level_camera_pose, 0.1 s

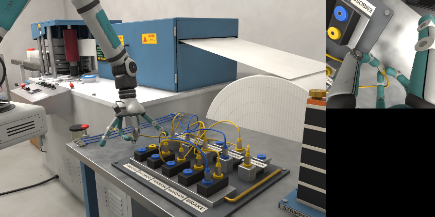R -116 353 900, 9 97 -24, -34 26 90, 21, tips 0 -19 132, 109 -35 132, 11 14 131, -11 15 132, -110 -36 132. Base. Camera 1189, -1 26 97, 100 3 0
R471588475509597476466526590021t500500500i500500500m500500500r500500500l500500500 B500500500

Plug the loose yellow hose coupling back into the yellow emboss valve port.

R471585475509597476466526590006t500504497i494502505m497498498r503497498l507502506
